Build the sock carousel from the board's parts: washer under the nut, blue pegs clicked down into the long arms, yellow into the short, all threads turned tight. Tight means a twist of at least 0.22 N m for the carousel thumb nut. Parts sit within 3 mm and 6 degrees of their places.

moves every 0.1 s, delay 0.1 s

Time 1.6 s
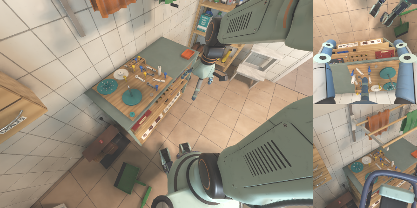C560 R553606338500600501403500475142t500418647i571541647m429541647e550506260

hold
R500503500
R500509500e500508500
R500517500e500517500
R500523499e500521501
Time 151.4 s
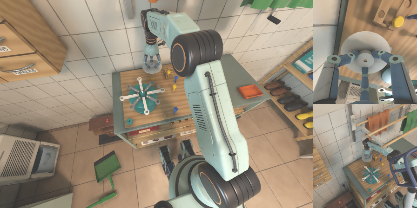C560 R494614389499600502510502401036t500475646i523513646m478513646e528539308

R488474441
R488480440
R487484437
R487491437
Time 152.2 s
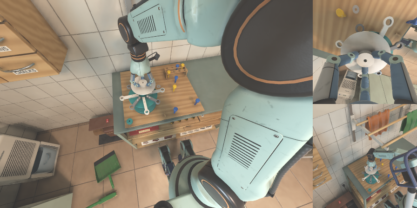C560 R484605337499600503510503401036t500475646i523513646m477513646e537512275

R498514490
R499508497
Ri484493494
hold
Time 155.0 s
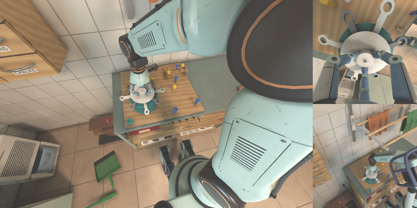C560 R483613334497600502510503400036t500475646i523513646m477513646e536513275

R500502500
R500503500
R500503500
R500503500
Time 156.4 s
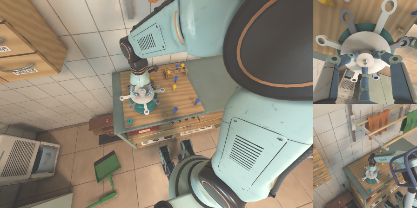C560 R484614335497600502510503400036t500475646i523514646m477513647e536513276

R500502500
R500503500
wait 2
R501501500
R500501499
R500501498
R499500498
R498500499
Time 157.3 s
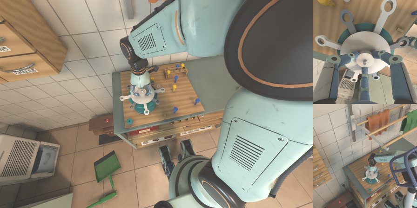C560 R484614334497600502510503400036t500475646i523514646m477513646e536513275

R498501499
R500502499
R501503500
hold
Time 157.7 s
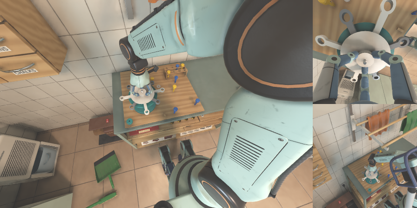C560 R483614334497600502510503401036t500475647i523513646m477513646e536513275

R500504499
hold
R500502500
R498501500
hold
R498501501
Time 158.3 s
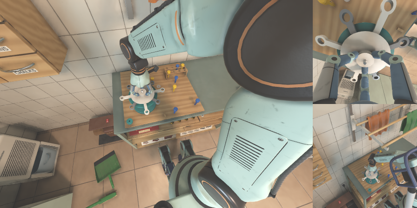C560 R483614334497600502510503400036t500475647i523513646m478513646e536513276

R498500502
hold
R499499501
R500499501
R500500501
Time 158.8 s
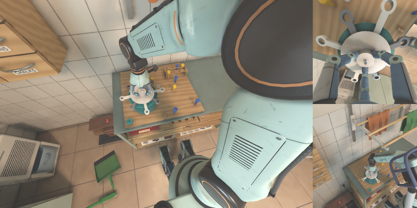C560 R483614335497600502510503400036t500475646i523514646m478514647e536513276

R500501501
R500503501
R499504500
R500504500
R500503501
R501502501
R502502501
R502501500
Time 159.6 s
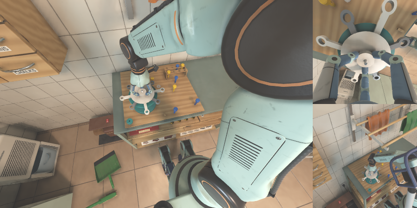C560 R483614335497600502510502400036t500475646i523514646m477514646e536513276

R502500499
hold
R501500498
R501499497
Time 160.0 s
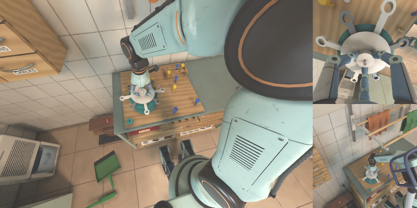C560 R484614335497600502510503400036t500475646i523514646m477513647e536513275

R501500498
R500502499
R500503500
R500504500
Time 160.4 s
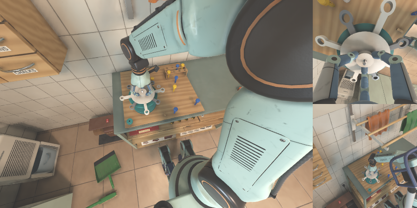C560 R484614334497600502510503400036t500475647i522514646m477512647e536513275

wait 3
R500503499
R499502498
hold
R499501497t499514495i487494495
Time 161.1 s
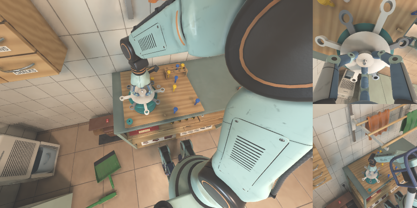C560 R484614334497600502510503400036t500474647i522513646m477512646e536513275

R498500497
R499501499t499514495m519491491
R500502501
hold
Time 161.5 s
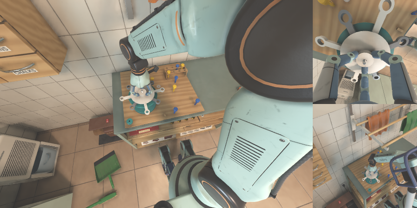C560 R484614334497600503510503401036t500474647i523513646m478513646e536513275

R500503500
hold
R500503499
R498502499
R497502498t499514494m517490491
hold
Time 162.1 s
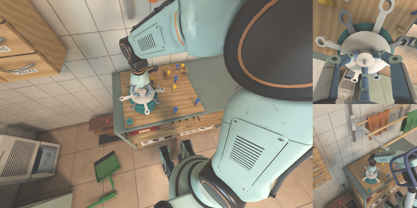C560 R483614334497600502510503401036t500474647i524513646m478513646e536513275

R498500499t499514494m517489491
R499501500
hold
R499502500
R499503500
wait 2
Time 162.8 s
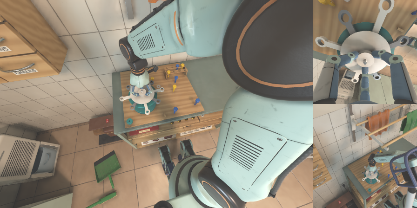C560 R483615334498600502510503401036t500475646i524513646m478513646e536513276

R497501501
Rt499513495i484495495m516489492
R497501501
R498500501
R500500501
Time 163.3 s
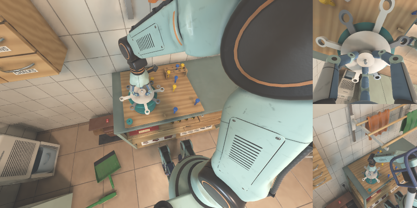C560 R483614335498600502510502400036t500475646i524514646m478514646e535513276

R500501501
R499502501
R499503500
hold
R499502502
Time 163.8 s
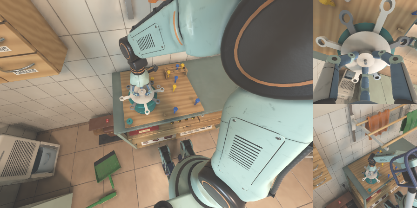C560 R483614335498600502510502401036t500475646i524514646m478514646e535513276

R499501503
R498501502
R499500501
R500500502
hold
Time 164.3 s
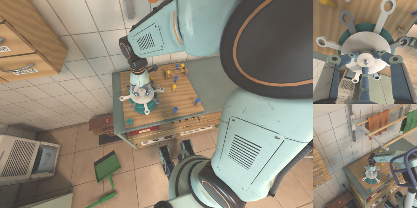C560 R483614335498600502510502400036t500476646i523515646m477514646e536513276

R500501501
R500502501
hold
R500503501
R500502501
R501501501
hold
R501500501
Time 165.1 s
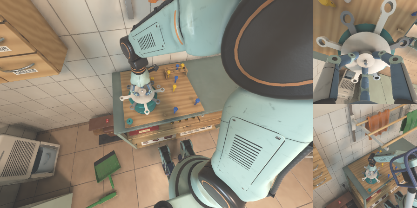C560 R484614335497600502510502400036t500476646i522515646m477514646e536513276

R502500500
hold
R502499499
Rt499512495i487492494
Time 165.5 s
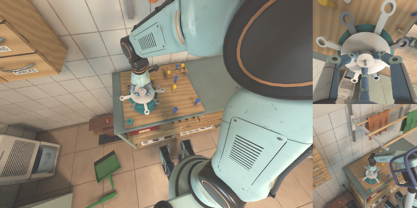C560 R484614335497600502510503400036t500476646i522515646m476513647e536513275

R501501499
R501502500
R501503500
R501504500
Rt499512495m519490491
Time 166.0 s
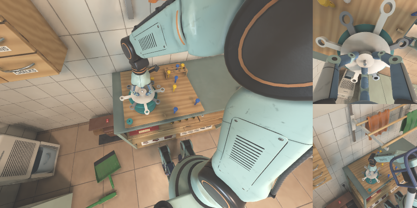C560 R484615335497600502510503401036t500475646i521515645m476513646e536513276

R501502499
R501501498
Rt499512495i488492495m520491492
R501501498
R501500498
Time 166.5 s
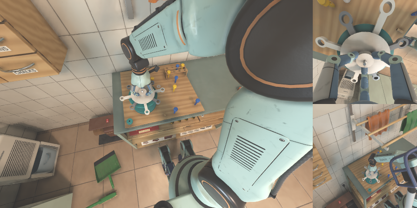C560 R484614334497600502510503400036t500475646i522514645m476513646e537513275

R500501499
hold
R500502500
R500503500
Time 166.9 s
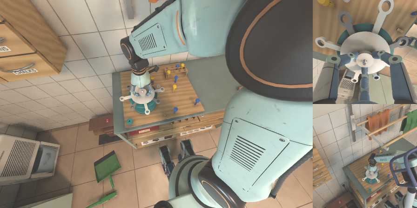C560 R484615334497600502510503400036t500475646i522513646m477513646e536513275

R500503499
R500503498
R500501497
hold
R499501497
R499500498
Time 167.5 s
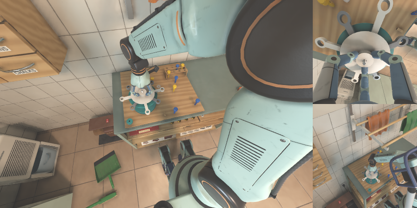C560 R484614334497600503510503400036t500474646i523512646m477512646e536513275

hold
R500502500t499514495i487495495m519491491
hold
R500503500t499514495m518491492
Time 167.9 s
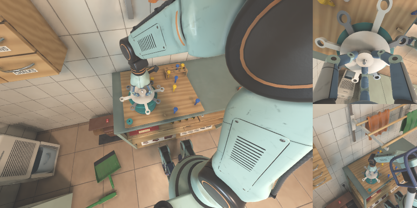C560 R484614334497600503510503401036t500474646i523512646m478513646e536513275

hold
R499502498
R498501498
hold
R497500499t499514495i486496495m518489491
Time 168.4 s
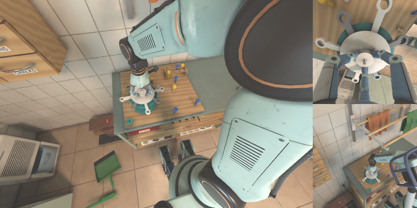C560 R483614334497600502510503401036t500474646i524512646m478513646e536513275

R499500499
R500501499
R500502500t499514495i485496495m516489492
R500503500
hold
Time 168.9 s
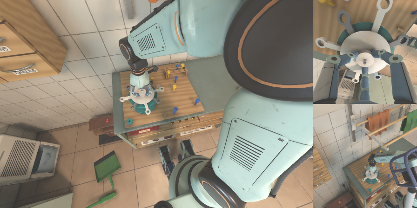C560 R483615334497600503510503401036t500474646i524513646m478513646e536513275

R499503499
R497502500
hold
R497501500
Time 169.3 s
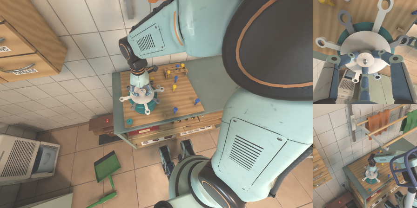C560 R483615334498600502510503401036t500475646i524513646m478513646e535513276

R497500501
R499500501
R500501500
R499502500t499513495i484496495m515488492
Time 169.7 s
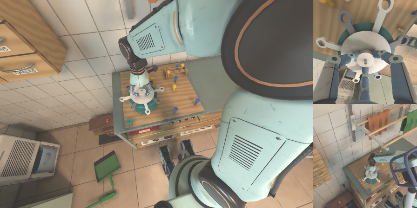C560 R483614335498600502510503401036t500475646i524514646m478514646e536513276

R499503500
R500503500
R499503501
R498502502
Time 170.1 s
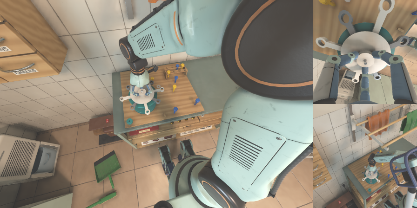C560 R483615335498600502510503401036t500475646i524514646m478514646e536513276

R498501501
R498501501
R499500502
hold
R500501501
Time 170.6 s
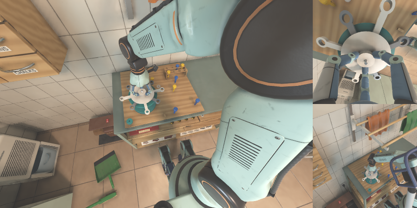C560 R483614335498600502510502400036t500476646i523515646m477514646e535513276

R500502500
hold
R499503501
R499502501
R500501501
R501501501
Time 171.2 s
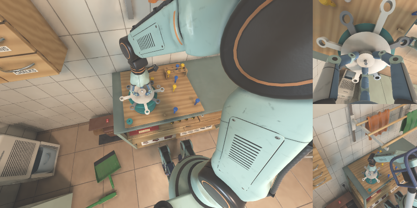C560 R483614335498600502510502400036t500476646i523515646m477514646e536513276

R501500501
R501500500
hold
R500502499
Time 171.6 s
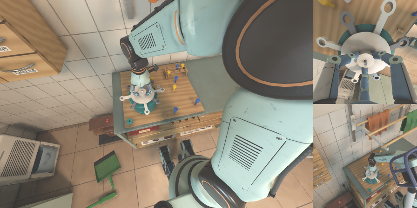C560 R484614335497600502510503400036t500476646i522516646m476513646e536513276

Rt499511496i487493495m519489492
Rt499511495
hold
R500503500
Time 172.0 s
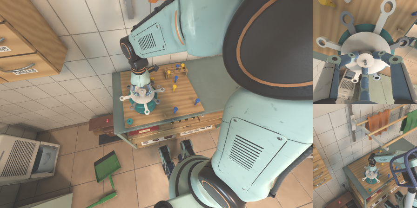C560 R484614335497600502510503400036t500476646i522515646m476513646e536513276

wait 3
R500502500t499508497i491495497m512493495
Rt500502499i498499499m503498499
R500501500t500498500i501501500m499501500
R500499500t500497500i503502500m497502500
R500489500t500494500i505503500m495503500
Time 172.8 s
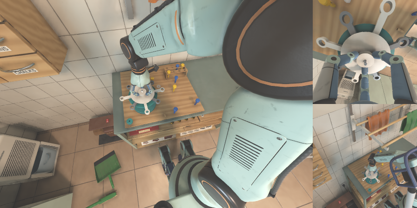C560 R484614335497600502510502400041t500473646i524516646m474515647e536513276

R500479500t500494500i506502501
R500482500i503500501
R500491500m499500500
R499497500
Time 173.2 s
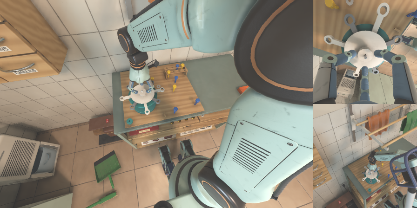C560 R484608335497600503510503401051t500467646i529517647m471517647e538512274

hold
R500500500m501500500
hold
Rt500499500i501500500
Rt500493502i507503502m494504502
Rt500477505i520511504m480511504
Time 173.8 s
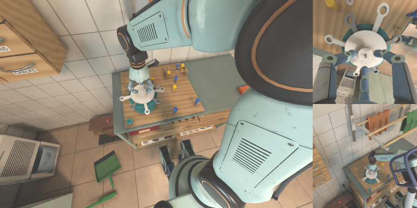C560 R484607335497600502510503401053t500465647i530517647m470517647e538512274

Rt500462503i533519502m467519502
Rt500463499i535520498m465520498
Rt500474496i524514496m476514496
Rt500487496
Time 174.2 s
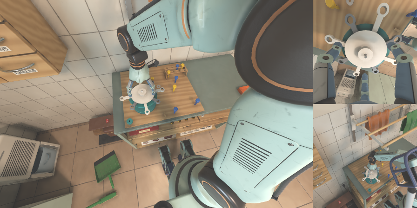C560 R484607335497600502510503400138t500423649i567538648m433538648e538512274

hold
hold
R504498507t500505500i496498499m504498499
R508496513500502500500t500515500i490495500m510495500
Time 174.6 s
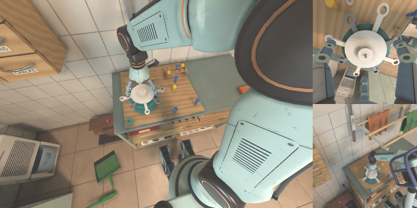C560 R484607336497600502510503401142t500419647i569540647m431540647e538512274

R511495517500503500500t500512500i491495500m510495500
R513494519500503499500t500509499i491495499m509494499
R513494521500503499500t500505499i491495499m509494499
R513496521t500505500i491495500m509494500
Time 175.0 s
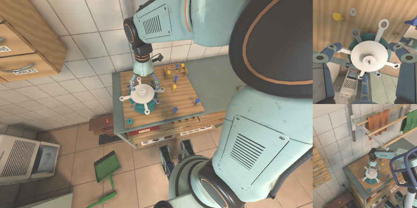C560 R489604344498600502505502400115t500434646i556533647m444532646e538513277

R513498520500502500500t500505500i490494500m511494500
R513499521500503499500t500507500i489494500m511494500
R513501520500503499500t500508500i490494500m510494500
R513503520500503500500t500508500i490494499m511494498
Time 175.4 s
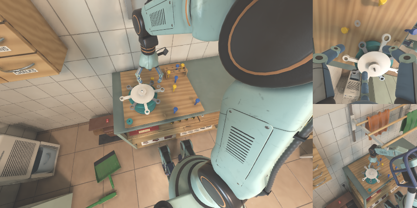C560 R495604353499600502501502400091t500442647i544526647m456525646e537515281

R513505520500503500500t500508500i490494494m511494493
R513508520500503499500t500508500i490494491m510494490
R512510519501503499500t500508500i489493488m511494489
R511512518501503500500t500512494i490494491m510494492
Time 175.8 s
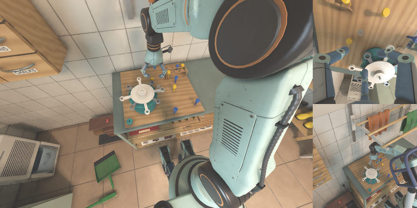C560 R501607362499600502497502400063t500452647i531518638m470517637e537518287

R510515515500502500500t500512491i495497495m503498496
R509518513500502499500t500512489i497499499m502499499
R507520511t500512491i497499499m502499499
R505522508500501500500t500509495i497499500m502499500
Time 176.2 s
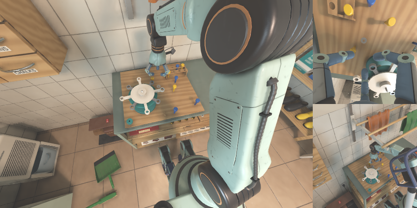C560 R505615368500600501494501400044t500468635i525515633m475514633e536522293

R503523505t500501502i496498498m504498498
R502524504t500494504i499499500m501499500
R501524502t500499498
R501524500t500503497
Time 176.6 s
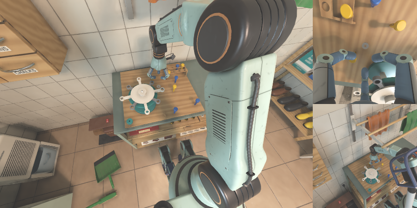C560 R506625370500600501493501400040t500468636i522513632m477513632e535526297

R500525500t500504497
R500525500t500504499
R500524500
R500524499
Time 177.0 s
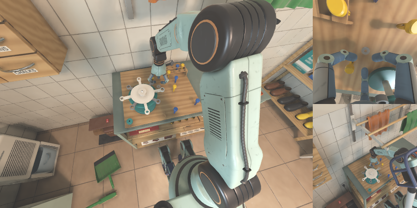C560 R506636370500600501493501400037t500473633i523513633m477513632e533529301

R500521500
R500518500
R500510500
R500503500
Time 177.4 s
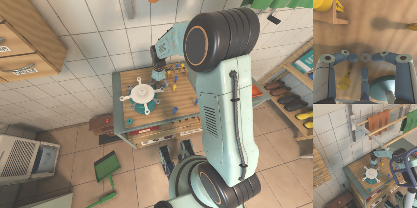C560 R506644370500600501493501400037t500474633i523513633m477513632e532532303

hold
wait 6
R501502500500501500500
R502504500500502500500
R502506500
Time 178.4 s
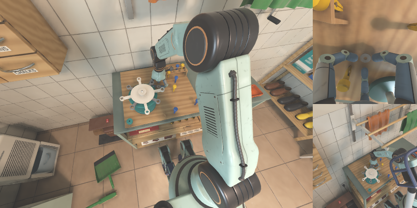C560 R506644370500600501492501400037t500474633i523513633m477513632e533532304

R501506500
hold
hold
hold
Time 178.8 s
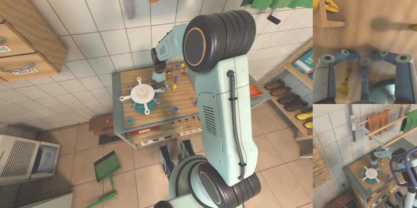C560 R507646370500600501492501400037t500474633i523513633m477513632e532533304

hold
R500501500
hold
R500501500
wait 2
Rt500504500i496498500m504498500
hold
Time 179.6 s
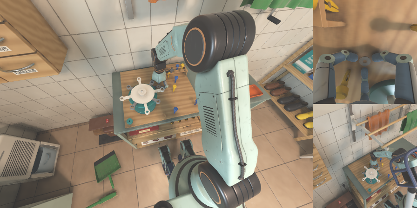C560 R507646370500600501492501400035t500475633i522513632m478513632e532533304

Rt500504500i496498500m504498500
Rt500503500i496497500m504498500
Rt500503500i496497500m504498500
R500501500t500503500i496497500m504498500
